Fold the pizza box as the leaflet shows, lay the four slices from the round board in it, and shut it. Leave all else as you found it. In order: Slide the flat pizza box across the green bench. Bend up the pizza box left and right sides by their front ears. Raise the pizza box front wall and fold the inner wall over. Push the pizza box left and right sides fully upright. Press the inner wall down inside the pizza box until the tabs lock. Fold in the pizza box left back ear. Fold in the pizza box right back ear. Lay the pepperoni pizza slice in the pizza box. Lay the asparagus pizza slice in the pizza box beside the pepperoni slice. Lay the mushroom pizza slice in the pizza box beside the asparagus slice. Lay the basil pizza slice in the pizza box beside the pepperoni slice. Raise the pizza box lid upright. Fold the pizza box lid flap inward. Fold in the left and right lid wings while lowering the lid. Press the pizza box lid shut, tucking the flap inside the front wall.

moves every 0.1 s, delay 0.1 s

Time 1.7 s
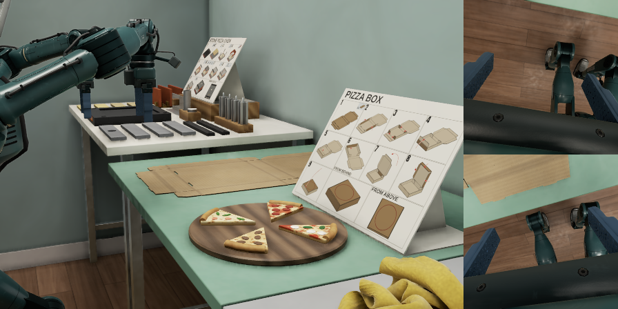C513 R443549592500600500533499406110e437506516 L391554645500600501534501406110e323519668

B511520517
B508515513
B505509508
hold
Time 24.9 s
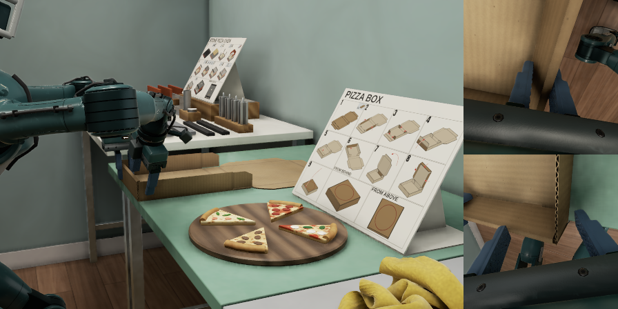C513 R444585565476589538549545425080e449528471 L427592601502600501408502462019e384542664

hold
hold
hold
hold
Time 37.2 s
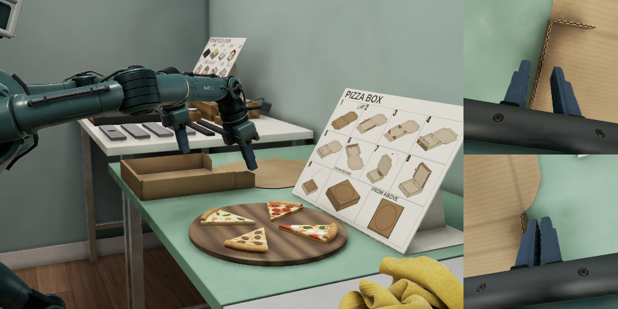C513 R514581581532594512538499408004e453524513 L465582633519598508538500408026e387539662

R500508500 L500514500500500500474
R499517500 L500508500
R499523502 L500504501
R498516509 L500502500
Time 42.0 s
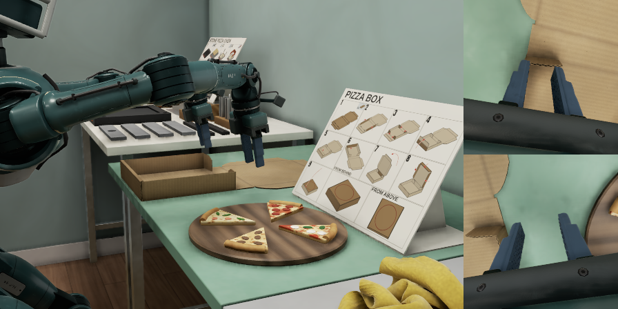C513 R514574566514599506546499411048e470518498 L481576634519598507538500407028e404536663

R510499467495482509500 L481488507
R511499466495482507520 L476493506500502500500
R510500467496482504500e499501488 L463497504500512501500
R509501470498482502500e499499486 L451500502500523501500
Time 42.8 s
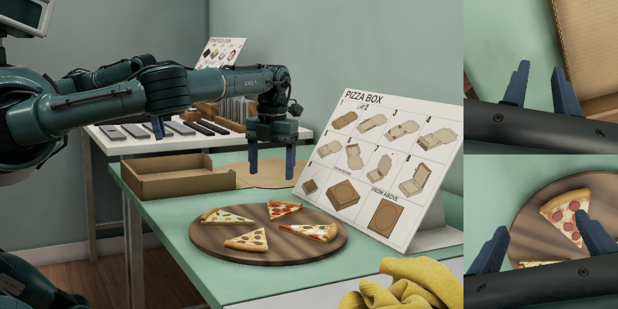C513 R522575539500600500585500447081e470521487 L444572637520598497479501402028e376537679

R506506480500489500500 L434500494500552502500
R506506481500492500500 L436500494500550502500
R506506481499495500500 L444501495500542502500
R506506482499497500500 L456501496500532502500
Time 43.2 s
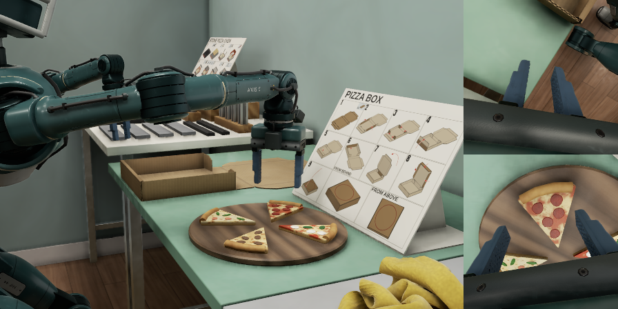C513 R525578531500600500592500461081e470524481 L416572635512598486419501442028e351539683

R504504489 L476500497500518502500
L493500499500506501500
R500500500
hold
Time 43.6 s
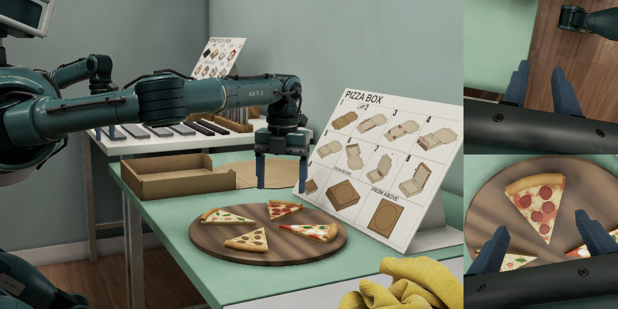C513 R526579527500600499593500463081e469525479 L407572634507598484408500462028e342538682

R500501500
R500508501
R500516501e500503500
R500522501500501500500
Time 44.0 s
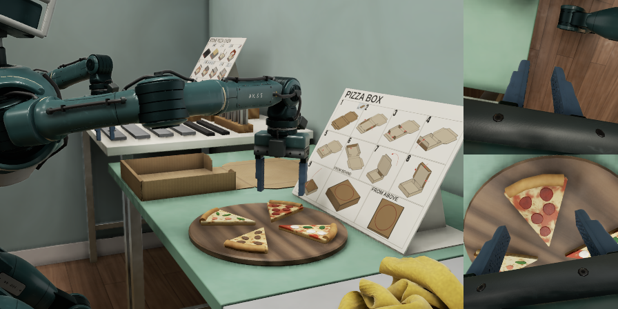C513 R526580527500600499593500463081e469525479 L407572634507598484408500461028e342538682

R500523502500501500497
R500519501
R500513500
R500509500
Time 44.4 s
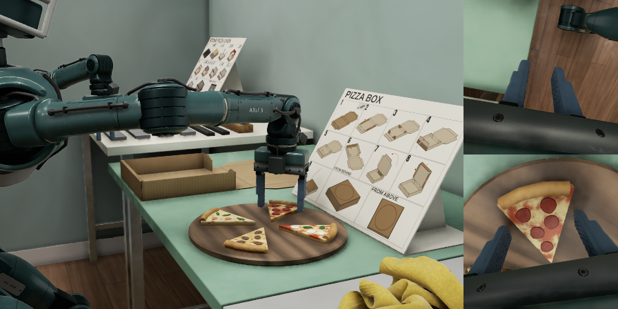C513 R526590527500600499593500462078e470528480 L407572634507598484408500461028e342538682

R500506500
R500503500
hold
L500500500
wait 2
R500501500
R500500500500500500497
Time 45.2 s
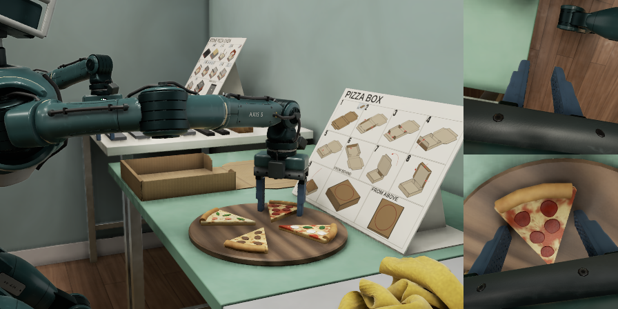C513 R526592527500600499593500462078e470530479 L407572634507598484408500461028e342538682

hold
R500500500500500500497
hold
R501500500500500500497
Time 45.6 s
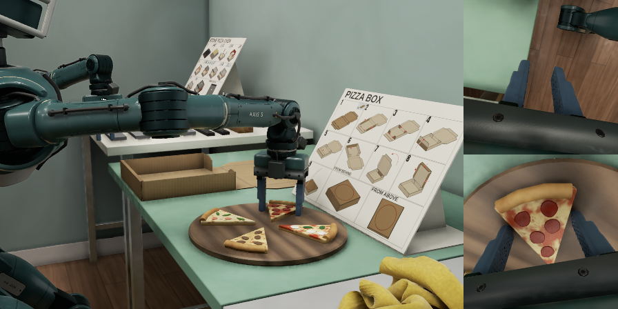C513 R526592527500600499593500462072e470530479 L407572634507598484408500461028e342538682

hold
R500500500500500500497
hold
R500500500500500500497
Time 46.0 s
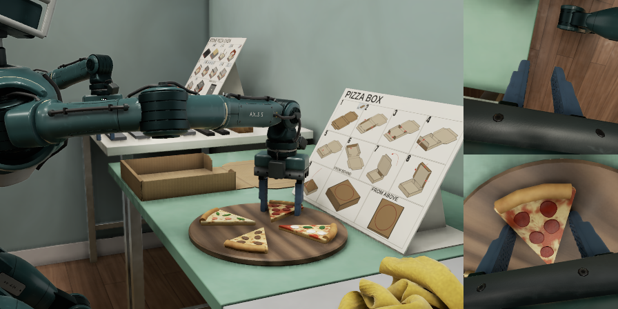C513 R526592527500600499593500462066e470530480 L407572634507598484408500461028e342538682

hold
R500500500500500500497
hold
R500500500500500500497
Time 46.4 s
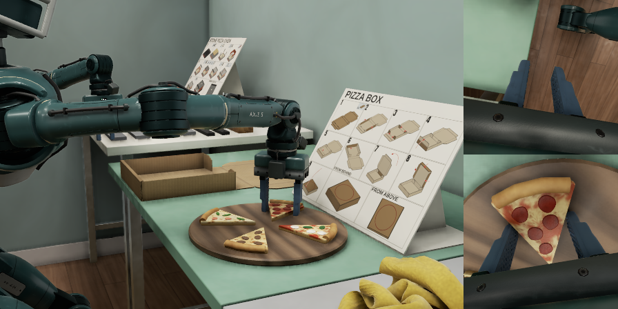C513 R526592527500600499593500462061e470530479 L407572634507598484408500461028e342538682

hold
R500500500500500500497
hold
R500500500500500500497
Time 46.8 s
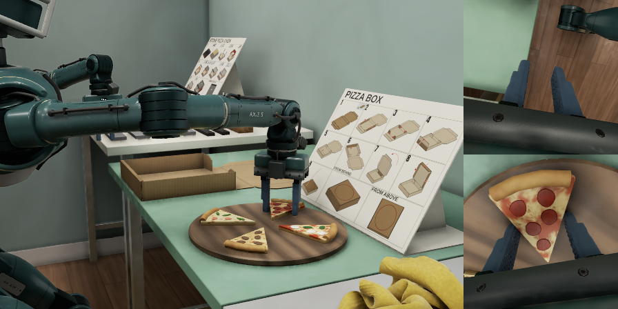C513 R526592527500600499593500462055e470530479 L407572634507598484408500461028e342538682

hold
R500500500500500499497
hold
R500500500500500500497
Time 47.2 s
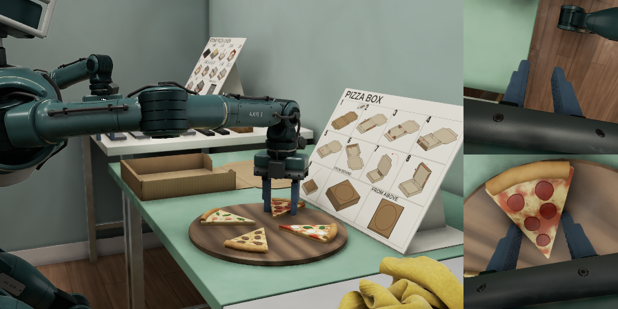C513 R526592527500600499593499462050e470530479 L407572634507598484408500461028e342538682

hold
R500500500500500500497
R500500500
R500500500500500500497
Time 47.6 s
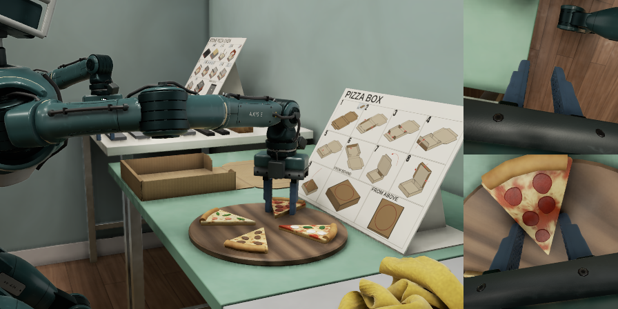C513 R526592527500600499593499462044e470530479 L407572634507598484408500461028e342538682

hold
R500499500
R500495500500500500497
R500488501
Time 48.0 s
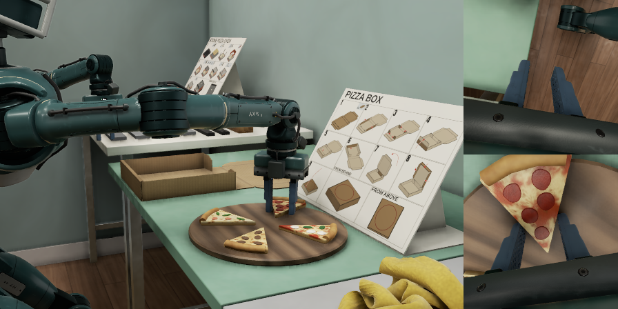C513 R526592527500600499593499462039e470530479 L407572634507598484408500461028e342538682

R499481502
R497477504
R492474511500499500500e499486504
R486473521500497500500e499484507
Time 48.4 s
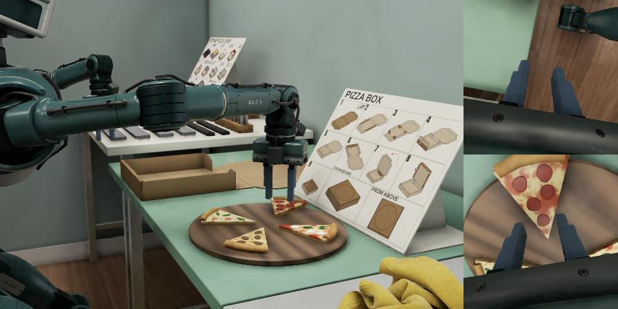C513 R525583529500600499593499462038e470527479 L407572634507598484408500461028e342538682

R477480534500495501500e500486513
R470488546500493501500
R466493551500492500500
R465495553500491500500
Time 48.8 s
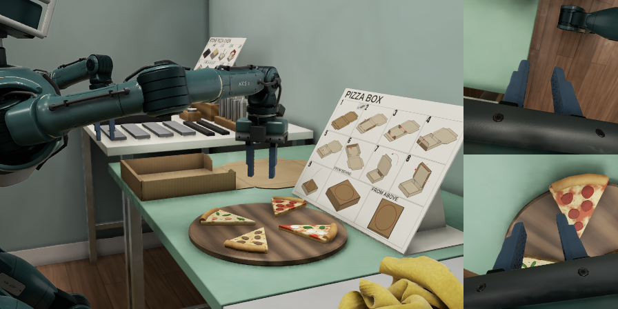C513 R515575545500600499596500471038e470521485 L407572634507598484408500461028e342538682

R464497554500491500500e502494533
R464498554500491500500e500494535
R465499553501491500500e499496537
R465501553501491501500e497498540
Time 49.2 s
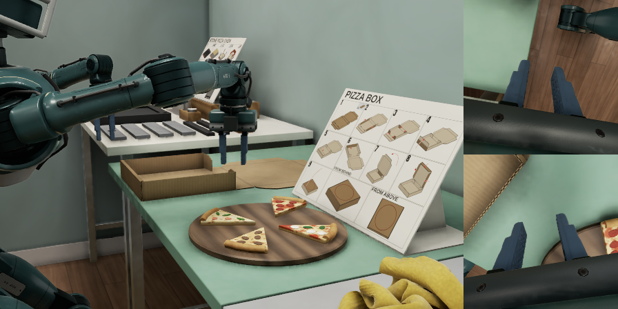C513 R499574569501600499599499484038e470519499 L407572634507598484408500461028e342538682

R464503554500491501500e494500544
R464504554500491500500e491502546
R464504553501491500500e488503546
R465505552501492500500e485505547
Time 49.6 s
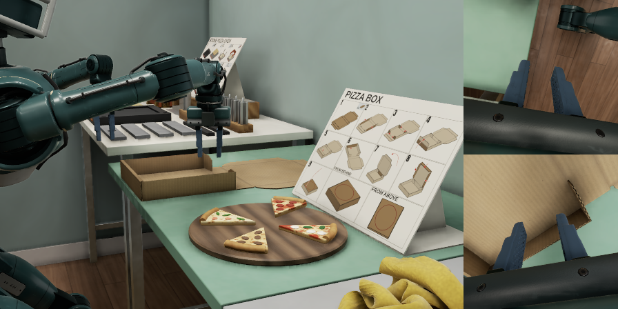C513 R483575593500600499600500498038e468518518 L407572634507598484408500461028e342538682

R469506547500493500500e482506544
R474507539500494500500
R481508528501496500500
R488507518501497500500
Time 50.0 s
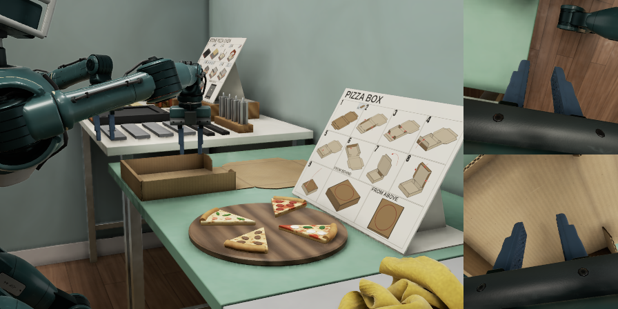C513 R472577611500600499600500507038e460521538 L407572634507598484408500461028e342538682

R495504508
R499502502
hold
hold
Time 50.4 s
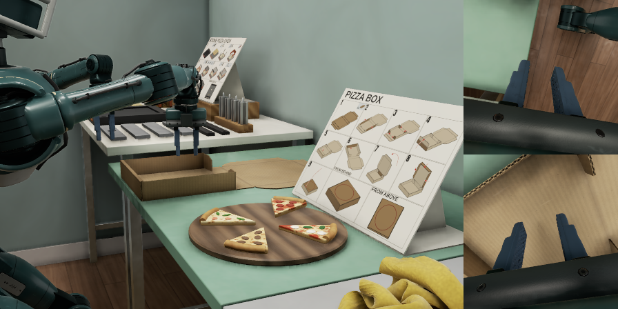C513 R469579616500600500599500510038e458523542 L407572634507598484408500461028e342538682

R501499499500501500516
R502499498500501500531
R503499497
R503498496500501500533
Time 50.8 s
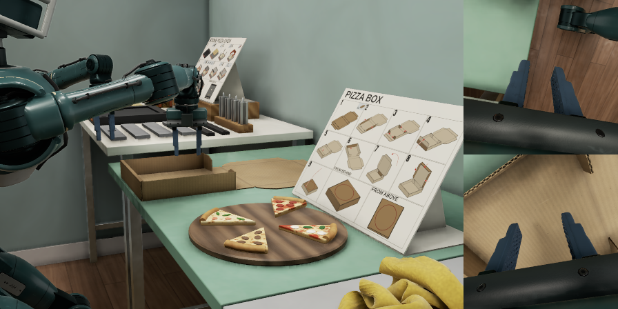C513 R469579615500600500600500509051e458523541 L407572634507598484408500461028e342538682

R503498496
R503498496500501500530
R504498495
R506498493500501500519
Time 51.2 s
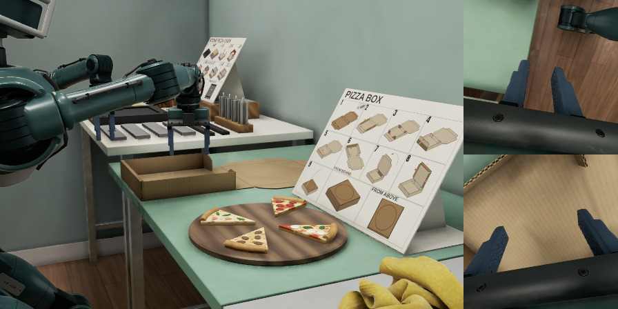C513 R471578613500600500600500508091e459522540 L407572634507598484408500461028e342538682

R510497488500503500500
R516495481500506500500e508492483
R527494468500512500500
R537493456500516500500
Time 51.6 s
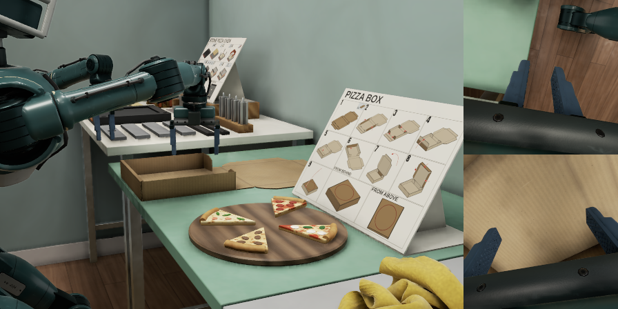C513 R476577606501600500600499500106e462521535 L407572634507598484408500461028e342538682

R541494450500518500500
R542494449500518500500e512496458
R542496449499518500500e508497461
R542498449499518500500e506499465
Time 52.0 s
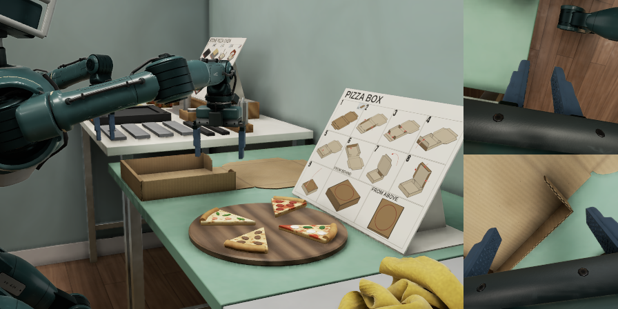C513 R494574584501600500596500473106e469519516 L407572634507598484408500461028e342538682

R542501449500518500500e505502467
R542503450500519500500e503504470
R541505449499519500500e502506475
R540506450499518500500e501506479
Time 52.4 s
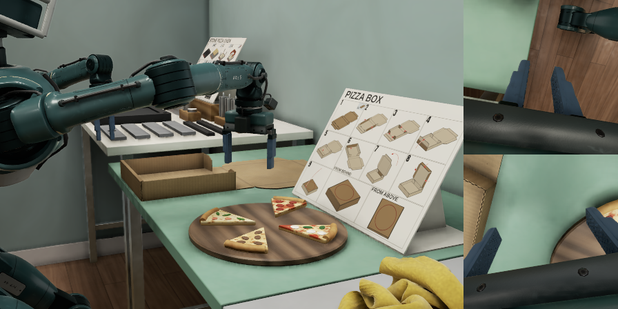C513 R512575561500600500585500447106e471519501 L407572634507598484408500461028e342538682

R536507456500515500500
R531507463500512499500
R522507474500508499500
R514506484500504500500
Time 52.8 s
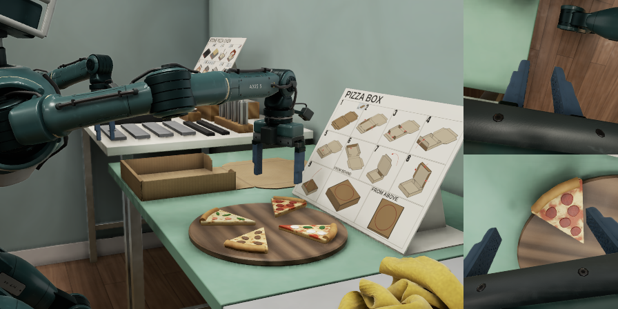C513 R527578543500600500572500430106e471523494 L407572634507598484408500461028e342538682

R507504492
hold
R500500500
hold
R500501500500500500497
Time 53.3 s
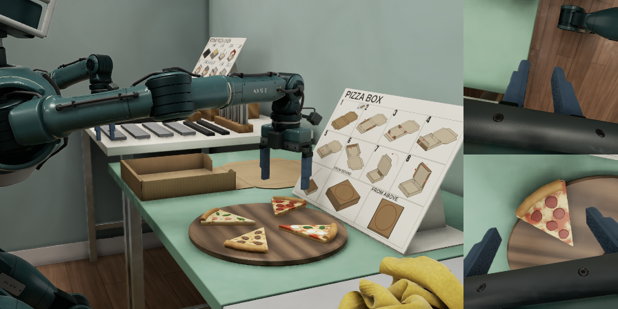C513 R529579540500600500570500429106e472525493 L407572634507598484408500461028e342538682

R500507500500500500496
R500514500
R500519500
R499520500500500500497
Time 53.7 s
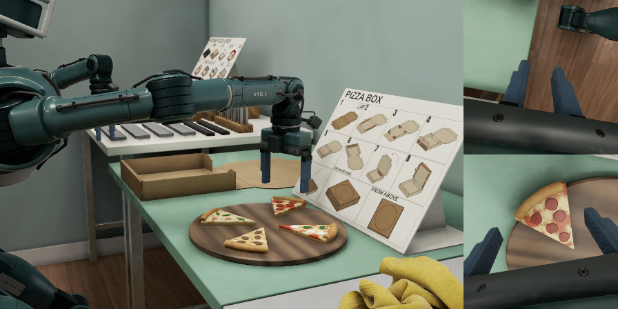C513 R530582540500600500570500429102e472526493 L407572634507598484408500461028e342538682

R500518500e500504500
R500513500500499500497
R500509500
R500508499
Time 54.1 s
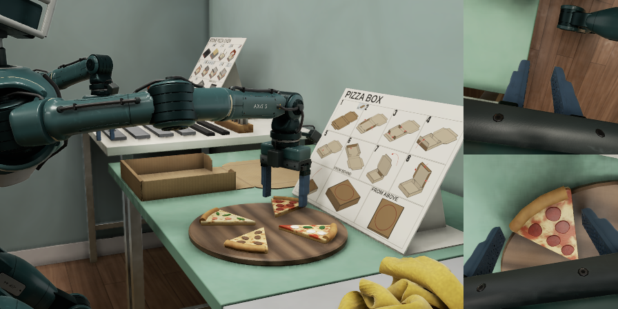C513 R529590540500600500571500429096e472529493 L407572634507598484408500461028e342538682

hold
hold
R500500501500500499497
hold
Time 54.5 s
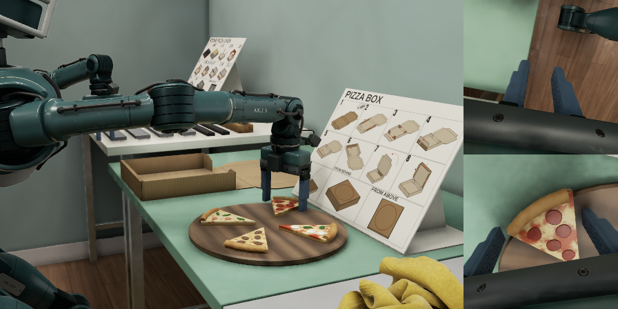C513 R529592540500600500571500429096e472530493 L407572634507598484408500461028e342538682

R500500500500500500497
hold
R500500500500500500497
hold
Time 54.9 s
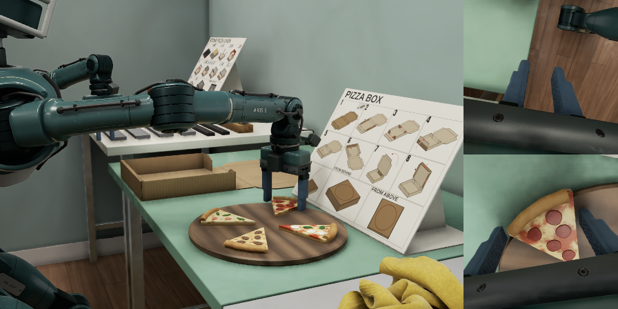C513 R530592540500600500571500429090e472530493 L407572634507598484408500461028e342538682

R500500500500500500497
hold
R500500500500500500497
hold
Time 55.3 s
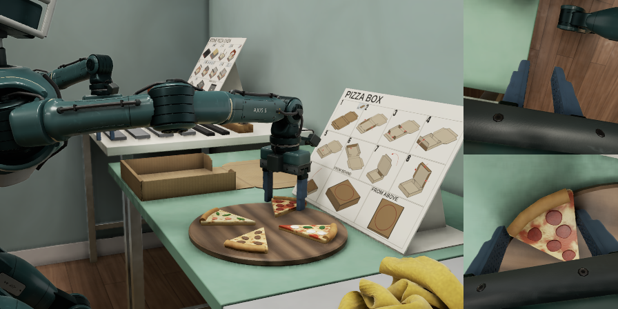C513 R530592540500600500571500429084e472530493 L407572634507598484408500461028e342538682

R500500500500500500497
hold
hold
hold
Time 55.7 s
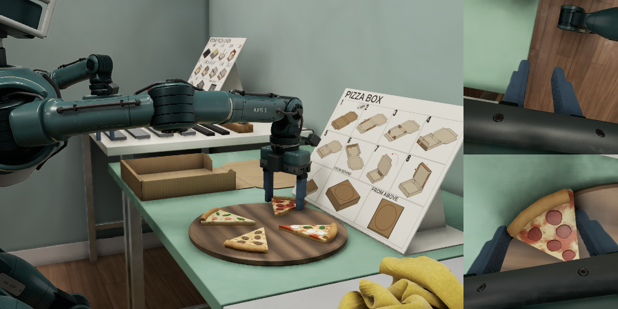C513 R530592540500600500571500429080e472529493 L407572634507598484408500461028e342538682

R500494500
R499487501
R498478503
R495473506500499500500
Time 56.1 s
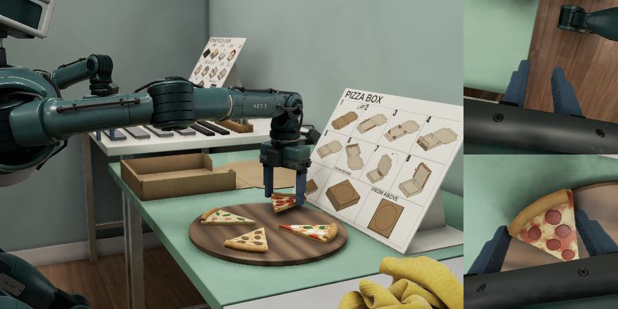C513 R529588540500600500571500429079e472528492 L407572634507598484408500461028e342538682

R488472515500497500500
R480475525500494501500
R469482539499489501500e498486515
R461489549500486500500e498488518
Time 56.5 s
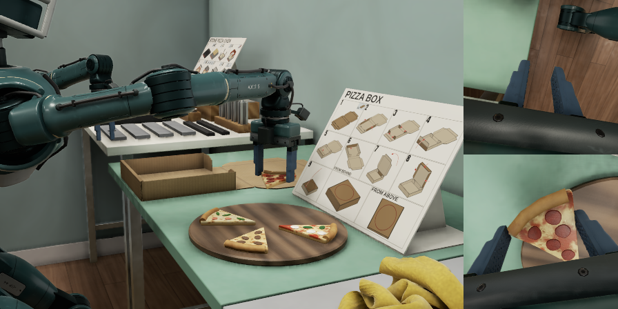C513 R523577549500600500575500434079e471523494 L407572634507598484408500461028e342538682

R457494554500485500500e498492524
R457496554500484500500e497494529
R457498555500484500500e496496534 Le498497500
R457499555500484500500e494498537
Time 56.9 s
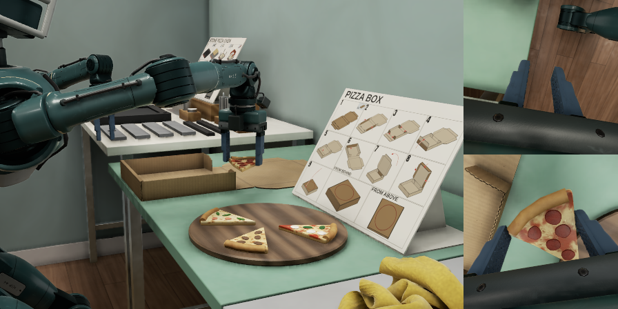C513 R504574572501600499589499454079e470519505 L407572634507598484408500461028e342538682

R456501554500484501500e492500540
R456503554501484501500e489501542
R457505554501484500500e485502545
R458505554500484500500
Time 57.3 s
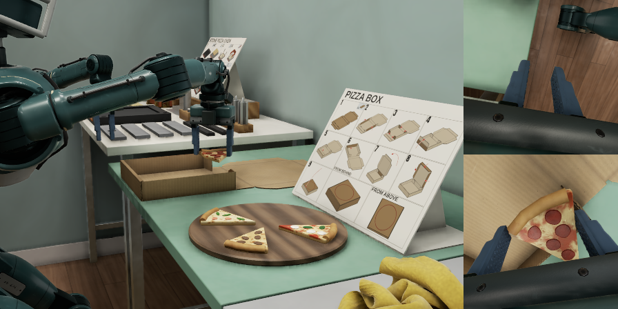C513 R485575597500600499597500477079e467518522 L407572634507598484408500461028e341537682

R461506549500486500500
R467508542501489500500
R476508530501492500500
R485507519500495500500
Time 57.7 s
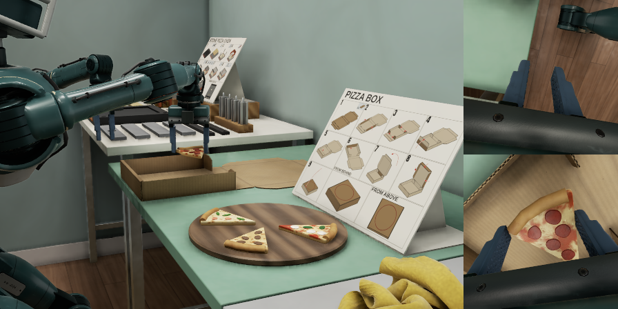C513 R469578617500600499600500497079e458522542 L407572634507598484408500461028e341538682

R493505509
R498502503501500500500
hold
hold
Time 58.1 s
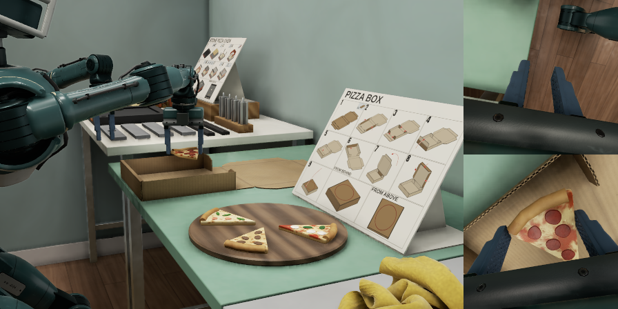C513 R466580621500600500600500500079e455524547 L407572634507598484408500461028e341538682

R500510500
R500520500e501506501
R500526500
R500526500
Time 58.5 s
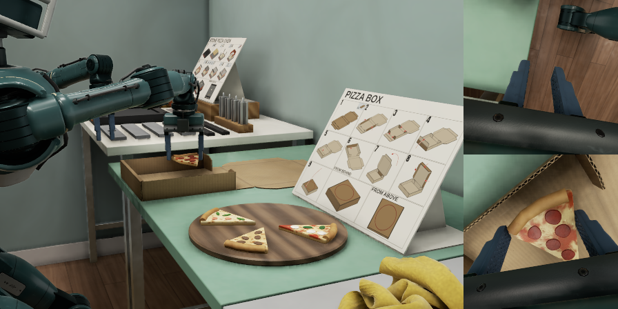C513 R467585621500600500600500499079e455526547 L407572634507598484408500461028e341538682

R500521500
R500514500
R500508500
R500506500500500500512
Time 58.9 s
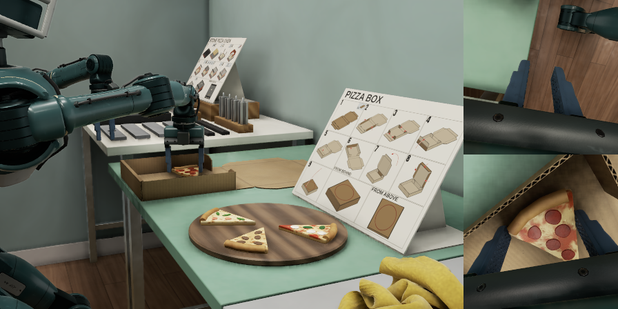C513 R467593621500600500600500500079e456530547 L407572634507598484408500461028e341538682

hold
hold
R500500500
R500498500
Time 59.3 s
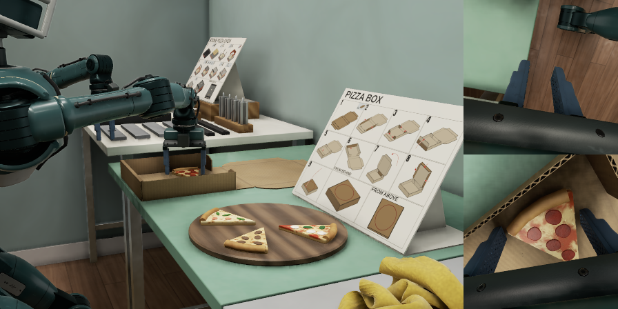C513 R467595621500600500600500500091e456531547 L407572634507598484408500461028e341538682

R500487500
R500475499
R500470498
R501470495500499500500e501482495
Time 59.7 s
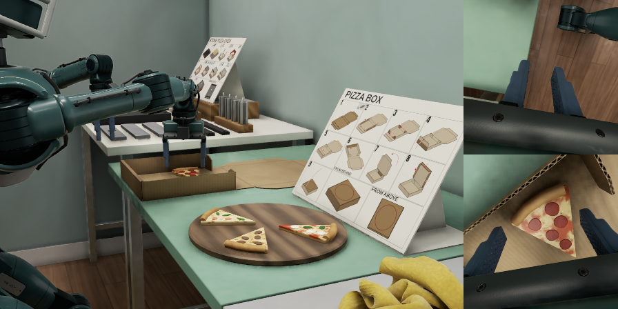C513 R467589620500600500600500500091e456529547 L407572634507598484408500461028e341538682

R504475485500497500500e507480486
R507480473500495500507e515483473
R511486457500492500500e523487457
R514490444500489500500e526489444
